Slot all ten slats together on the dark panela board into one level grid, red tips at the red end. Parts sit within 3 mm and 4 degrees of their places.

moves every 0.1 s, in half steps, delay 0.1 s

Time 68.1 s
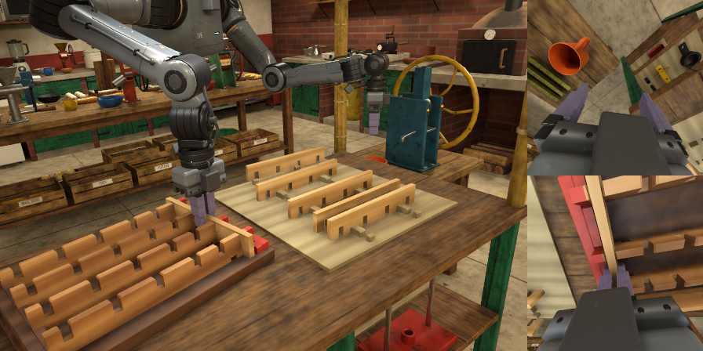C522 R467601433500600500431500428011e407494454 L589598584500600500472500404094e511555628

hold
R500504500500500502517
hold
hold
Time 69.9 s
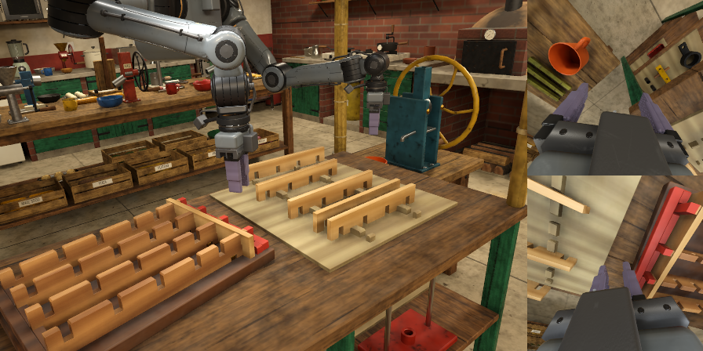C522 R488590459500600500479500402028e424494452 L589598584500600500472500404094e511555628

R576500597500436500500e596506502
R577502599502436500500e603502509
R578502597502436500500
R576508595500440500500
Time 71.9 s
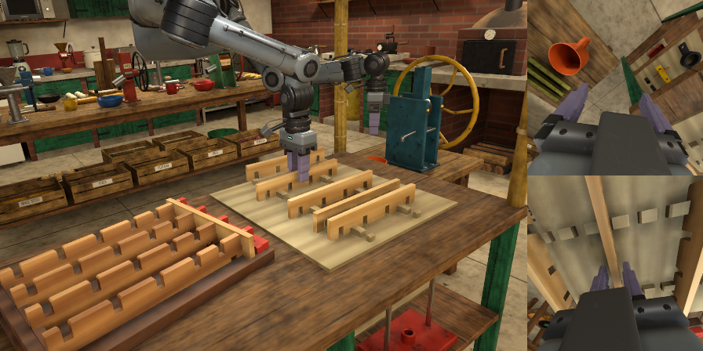C522 R519605499500600499559500419028e466502462 L589598584500600500472500404094e511555628

R500500500500500500472
hold
hold
hold
hold
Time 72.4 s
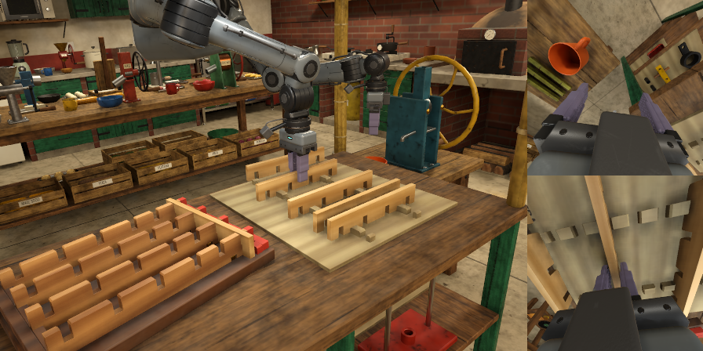C522 R519605499500600499559500419011e466502462 L589598584500600500472500404094e511555628

hold
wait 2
R500472500
R498444498502500500500
R489422482502504500500
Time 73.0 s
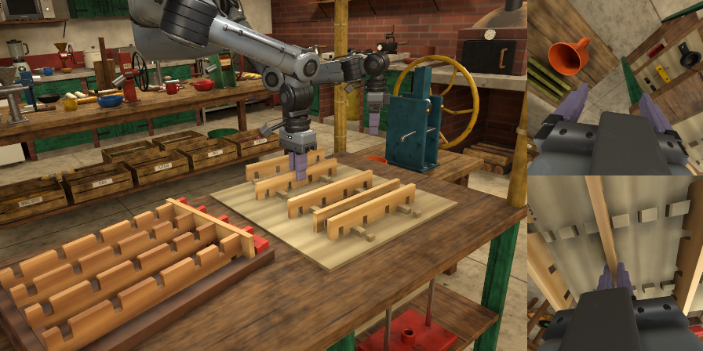C522 R519600499500600500559500419011e464499461 L589598584500600500472500404094e511555628

R472418463500510500500e453454476
R449442434500528500500e427456469
R428476411500548502500e398478469
R417494402500558502500e385498475
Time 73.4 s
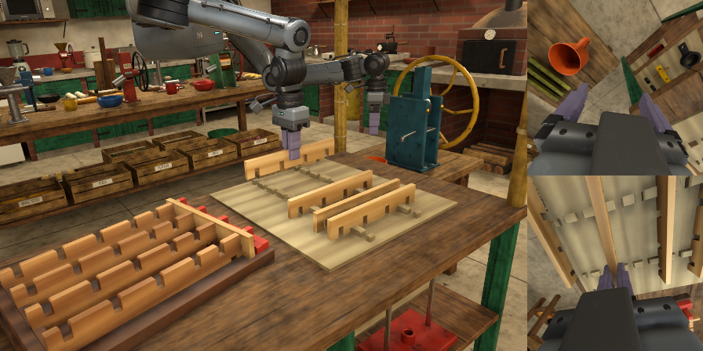C522 R511586488500600500545500411011e448492454 L589598584500600500472500404094e511555628

R415498402500560500500e383504481
R417500400500560500500e387502491
R417502400500558500500
R419500400500558500500
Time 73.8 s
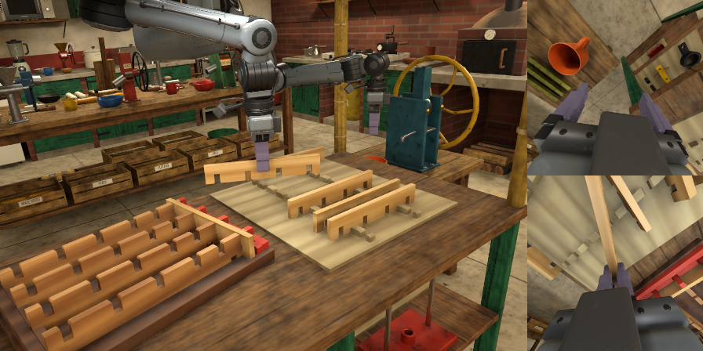C522 R492586465500600501500501400011e422492452 L589598584500600500472500404094e511555628

R419500400498560500500
R419500400498560502500
R417500400500558502500
R422500403500554500500
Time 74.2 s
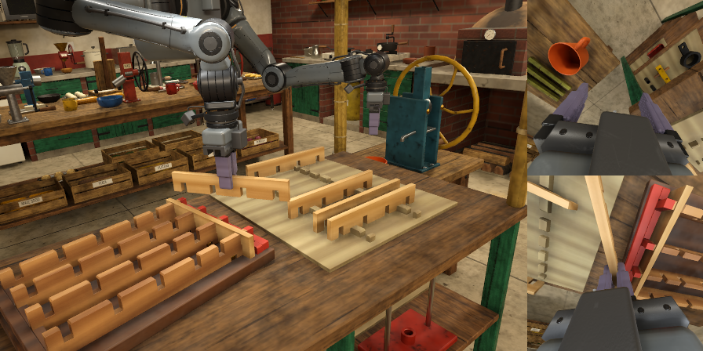C522 R474586443500600500456500410011e405493455 L589598584500600500472500404094e511555628

R426500407498548500500
R443500429498532500500
R462502454498514500500
R481502477500504500500
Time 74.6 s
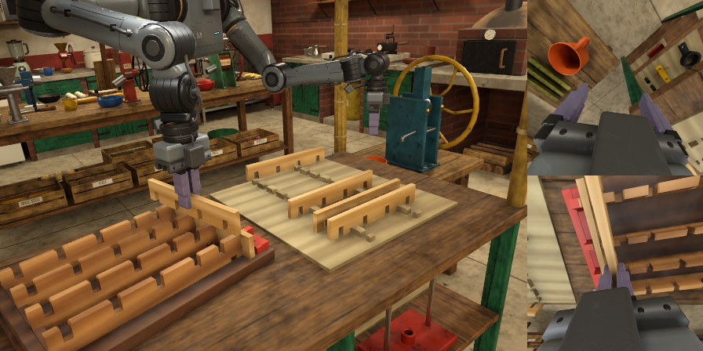C522 R460586425500600500431500428011e399493457 L589598584500600500472500404094e511555628

hold
hold
hold
hold
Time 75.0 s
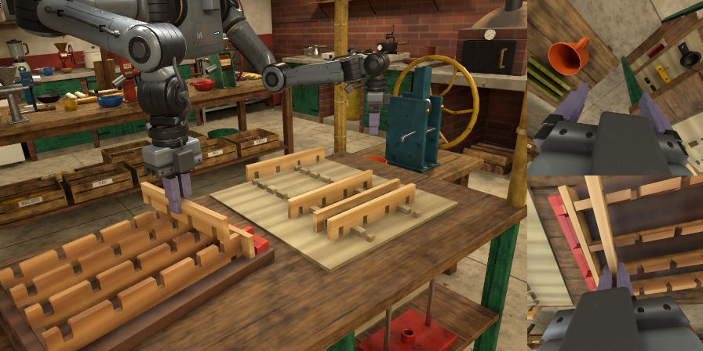C522 R458587423500600500430500428011e399493457 L589598584500600500472500404094e511555628

hold
R502500500
hold
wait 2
R500512500
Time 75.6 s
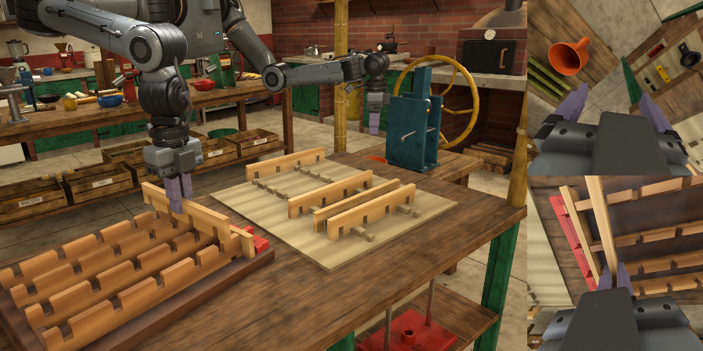C522 R459587423500600500430500428011e399493457 L589598584500600500472500404094e511555628

R500524500
R500530500
R500530498
R498526498
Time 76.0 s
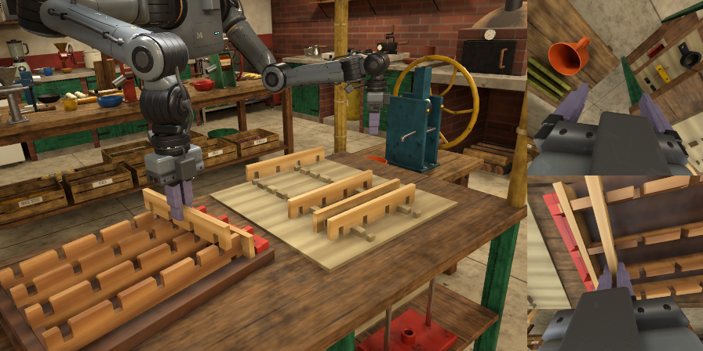C522 R459592423500600501430500428011e401493456 L589598584500600500472500404094e511555628

R500522500
R500520500
R500522500
R500520500
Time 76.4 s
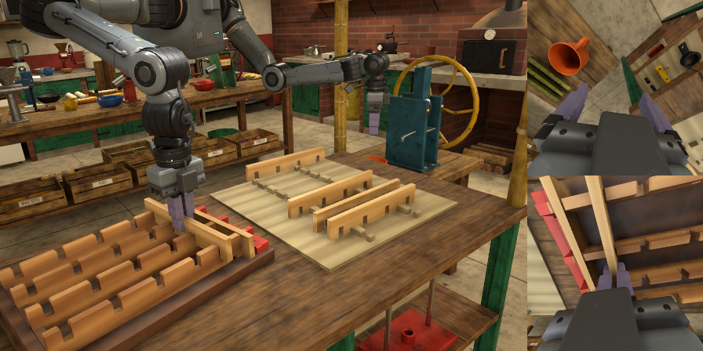C522 R458597423500600500430500428011e403493455 L589598584500600500472500404094e511555628

R500516500
R500512500
R500510500
hold
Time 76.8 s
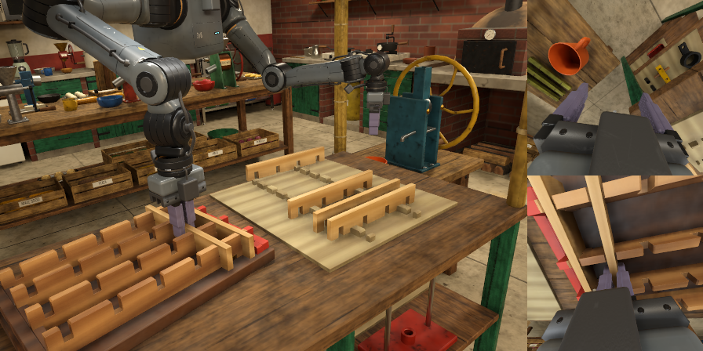C522 R458601423500600500430500428011e404494455 L589598584500600500472500404094e511555628

hold
R500504500500500502517
hold
hold
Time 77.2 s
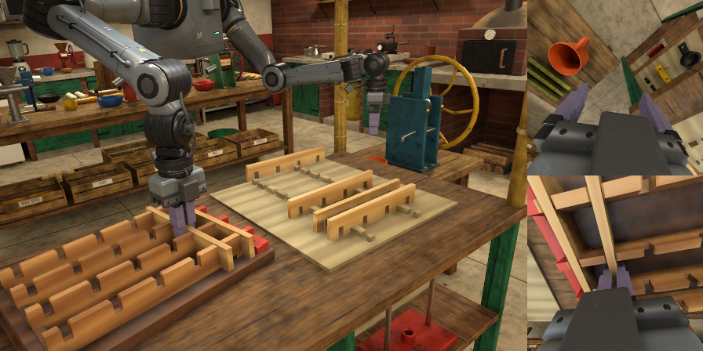C522 R459601423500600500430500428011e404494455 L589598584500600500472500404094e511555628

hold
hold
hold
hold
hold
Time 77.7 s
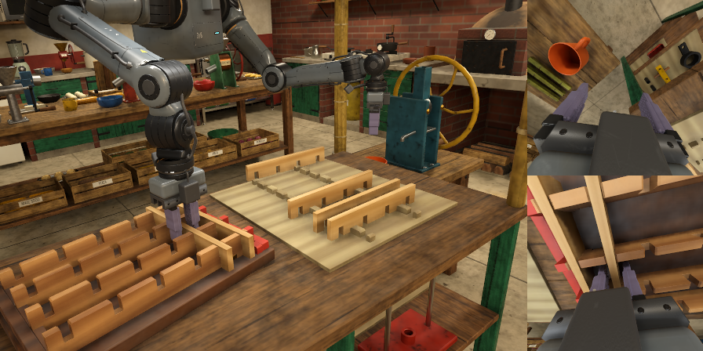C522 R458601423499600500430500428028e405494455 L589598584500600500472500404094e511555628

R500474500
R504452506500500498500
R526450533
R551458566
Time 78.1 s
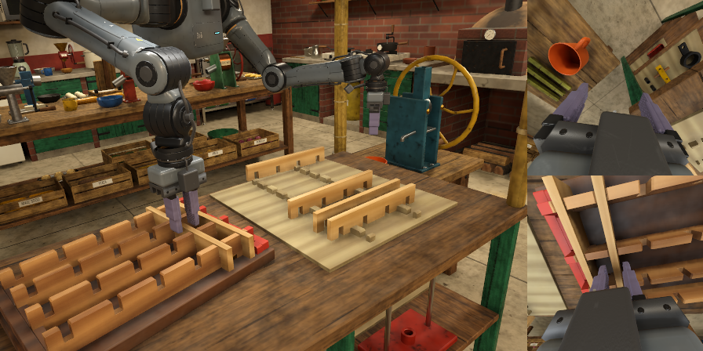C522 R461593426500600500430500428028e401493456 L589598584500600500472500404094e511555628

R566474587
R570490595
R569498601
R567500603500498500500
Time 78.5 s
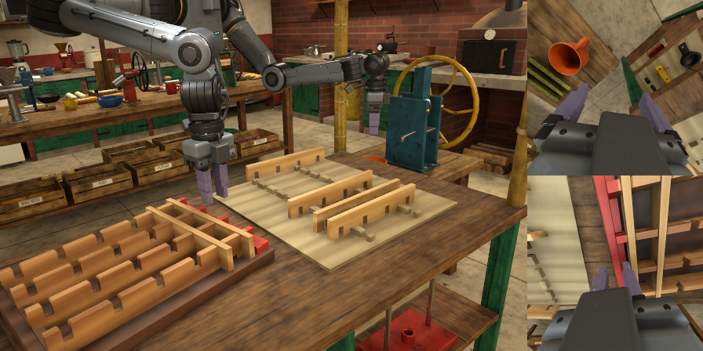C522 R476590447500600500430500428028e408493454 L589598584500600500472500404094e511555628

R565500603500490500500
R561500605502478500500e574500491 Le502500500
R557502608502460500500e582496492
R557498606500446500500
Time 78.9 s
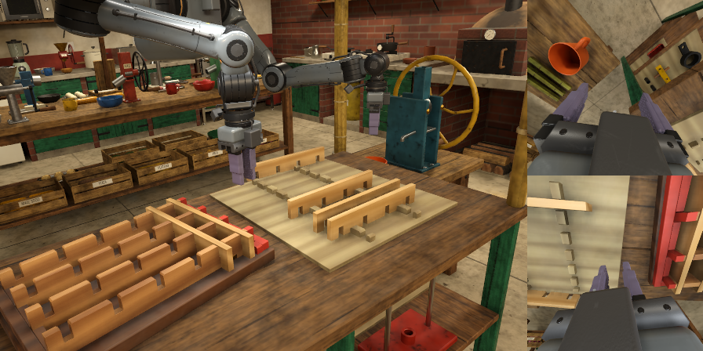C522 R489590470500600500444500417028e424493452 L589598584500600500472500404094e511555628

R553500610500438500500
R551500610500436500500
R547502612502436500500
R547500612502436500500e611496527
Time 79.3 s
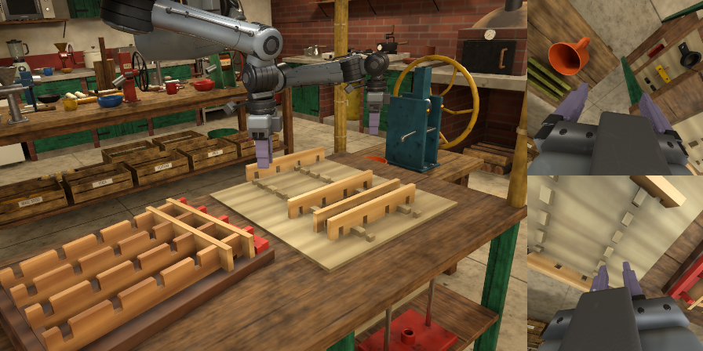C522 R501590495500600500489500401028e447494454 L589598584500600500472500404094e511555628

R545500614500436500500
R543502612500438500500
R537510610500440500500
R533516601500446500500
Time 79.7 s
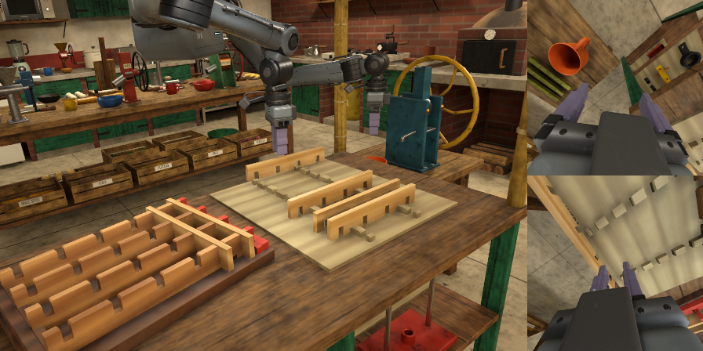C522 R510591520500600499537499407028e472495464 L589598584500600500472500404094e511555628

R521524573502466500500
R512526542502486500500e535514528
R505516516500496500500e519502515
R502506504e504498502
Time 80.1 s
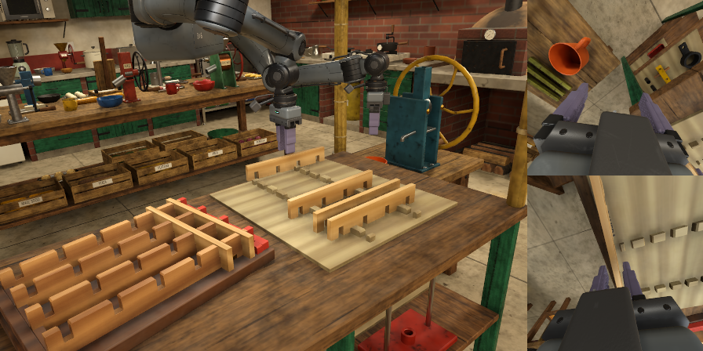C522 R513596531500600500552500415028e482498472 L589598584500600500472500404094e511555628

Re498502498
hold
R498504500
R498522498
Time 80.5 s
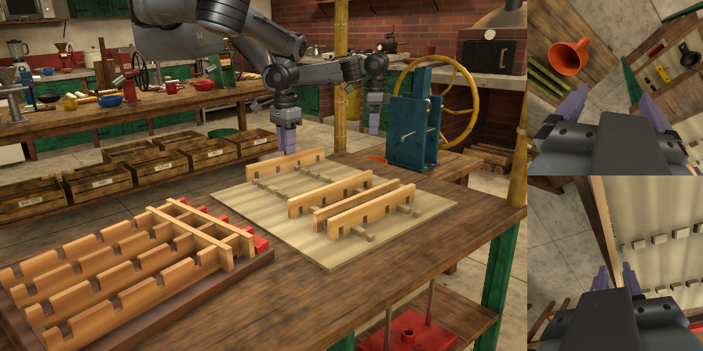C522 R513596531500600500552500414028e482498472 L589598584500600500472500404094e511556628

R498542498
R498542498
R500530500
R500514500
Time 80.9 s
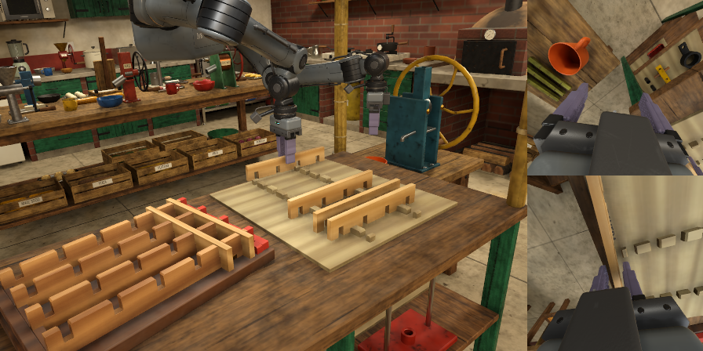C522 R513604531500600500552500414028e482503473 L589598584500600500472500404094e511556628

R500504500
hold
R500500500500500500472
hold
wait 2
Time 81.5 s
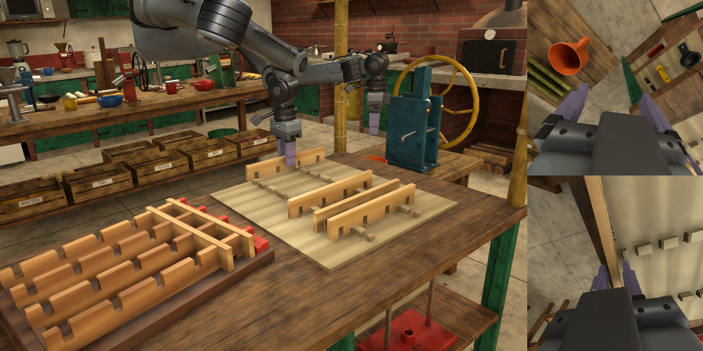C522 R513605531500600500552500414016e482503473 L589598584500600500472500404094e511556628

hold
hold
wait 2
R500474500
R500446498
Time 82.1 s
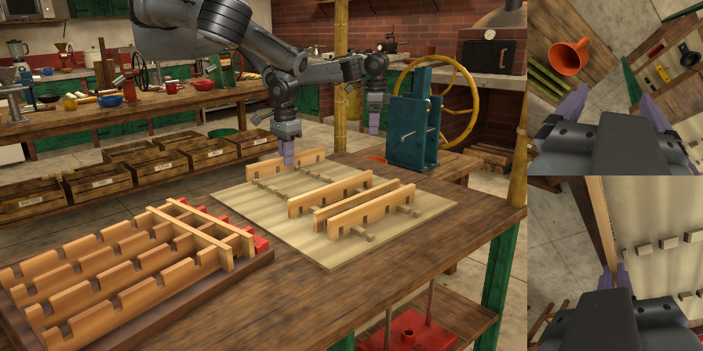C522 R512604531500600500552500414011e482502472 L589598584500600500472500404094e511556628

R497424482e485448483
R488418462500504500500e469426469
R473442429500516500500e434440451
R459474400500526502500e403474440
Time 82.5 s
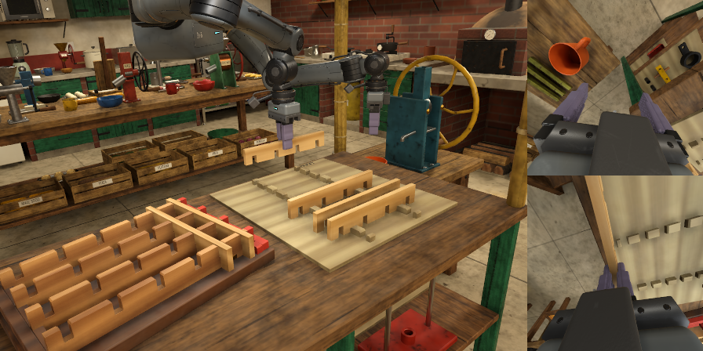C522 R511588525501600500549499413011e474490465 L589598584500600500472500404094e511555628

R453492386500534502500e385496441
R453498384500538500500e378500449
R451500386500540500500
R449500386500540500500
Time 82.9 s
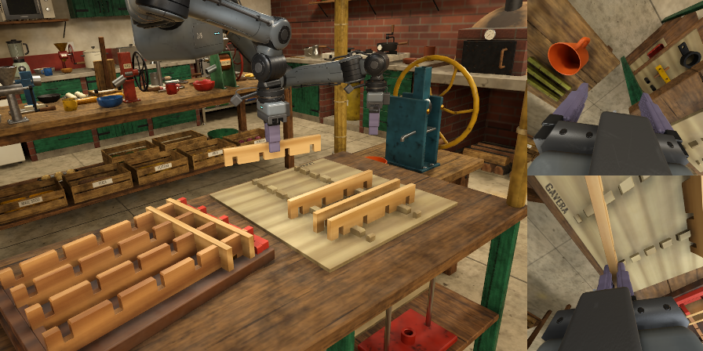C522 R501586500500600501524501403011e447489454 L589598584500600500472500404094e511555628

R447500386498538500500
R445500388498538500500
R445500390500540500500
R443500390500540500500
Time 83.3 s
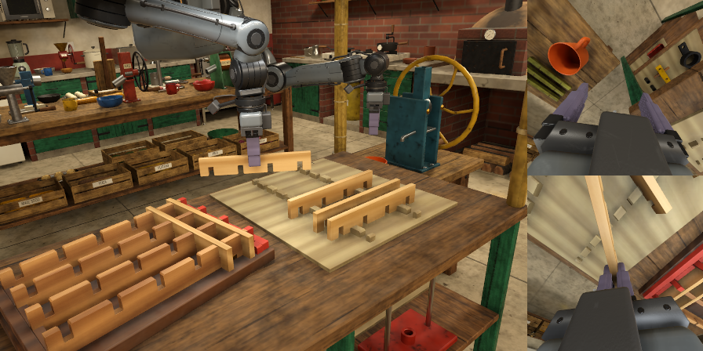C522 R489586475500600500494500400011e422492452 L589598584500600500472500404094e511555628

R439500391498540500500
R437500393498538500500
R435500395500538502500
R433498397500540500500e449508514
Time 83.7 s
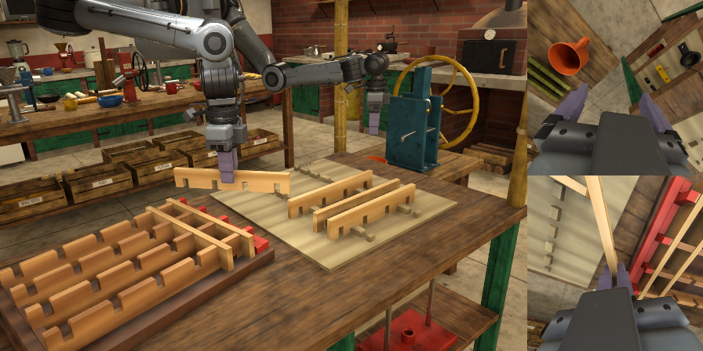C522 R475586451500600500465500406011e405493455 L589598584500600500472500404094e511555628

R431498397498540500500e453512516
R429500399498538500500
R430500403500534500500
R432500411500526500500
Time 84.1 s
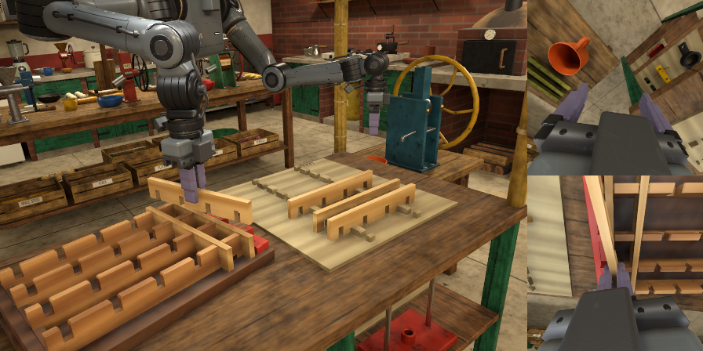C522 R460586428500600501438501421011e397495457 L589598584500600500472500404094e511556628

R447502430498516500500
R466502455
R485502479498502502500
hold
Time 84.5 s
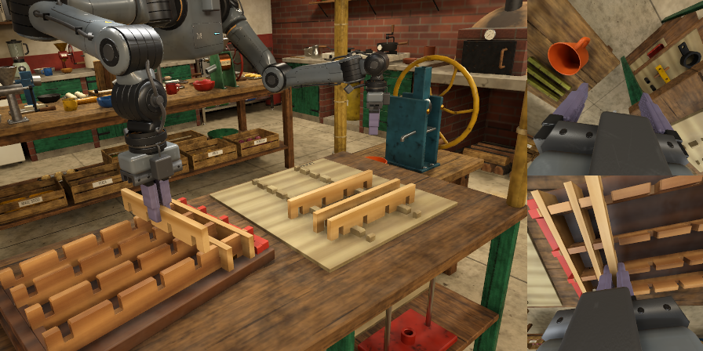C522 R449587414500600500431500428011e396494458 L589598584500600500472500404094e511555628

R500500500500500500500
hold
R500500500
R502512498
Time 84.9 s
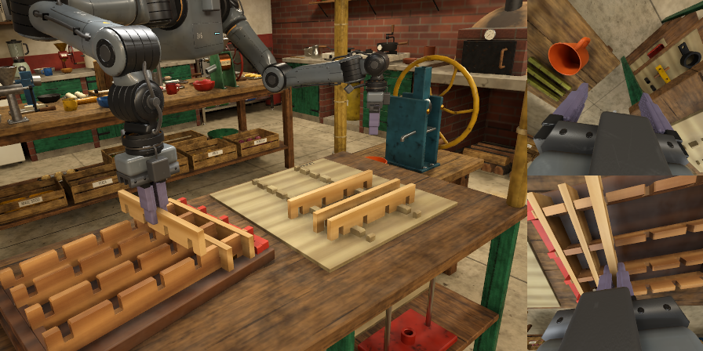C522 R449587414500600500430500428011e396494458 L589598584500600500472500404094e511555628

R502524498
R500528500
R498530502
R500526500
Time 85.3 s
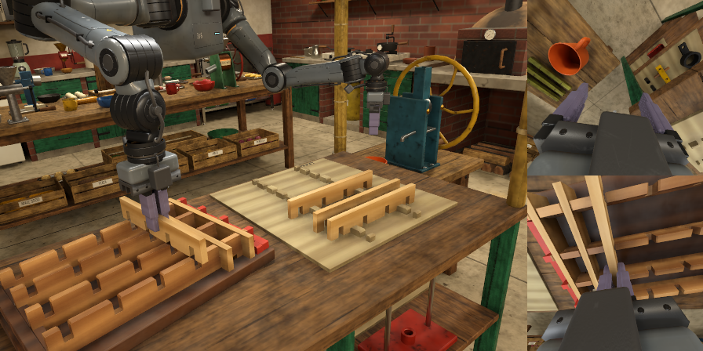C522 R449592414500600500430500428011e398494457 L589598584500600500472500404094e511555628

R500522500
R500522500
R500522500
R500520500
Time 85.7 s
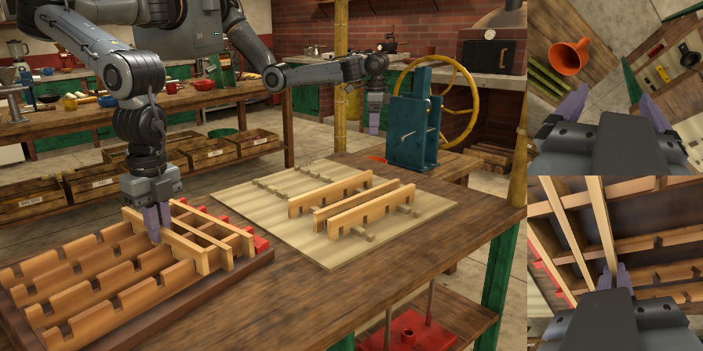C522 R449597414500600500430500428011e400495456 L589598584500600500472500404094e511555628

R500516500
R500512500
R500510500
hold
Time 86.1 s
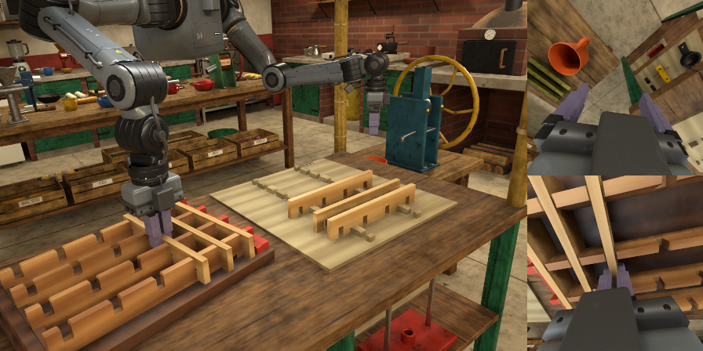C522 R449601414500600500430500428011e401495456 L589598584500600500472500404094e511555628

hold
R500504500500500500517
hold
hold
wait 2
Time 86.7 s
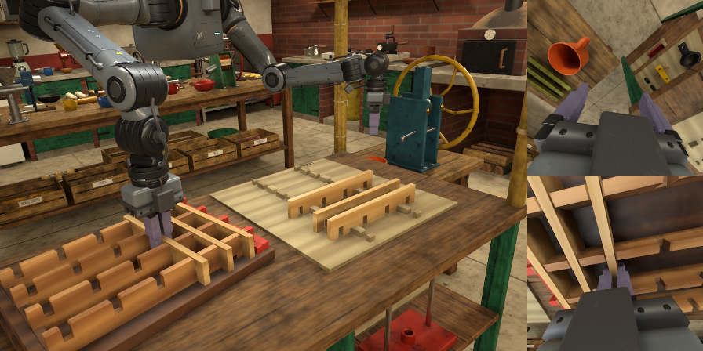C522 R449601414500600500430500428019e401495456 L589598584500600500472500404094e511555628

R500502500
hold
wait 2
R500476500
R506452504500498500500
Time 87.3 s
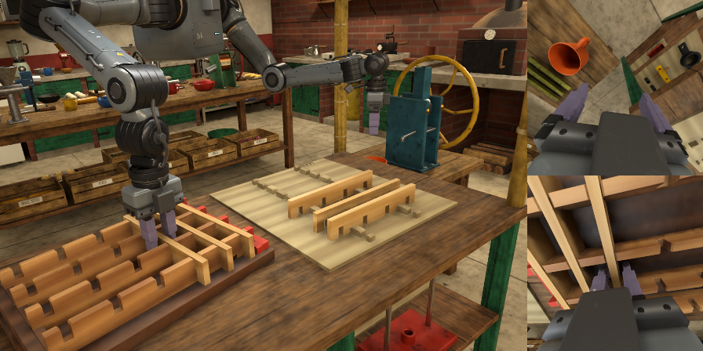C522 R449601414500600500431500428028e400495456 L589598584500600500472500404094e511555628

R535448522500490500500
R568458545500480500500
R591476558500466500500
R599490564500454500500
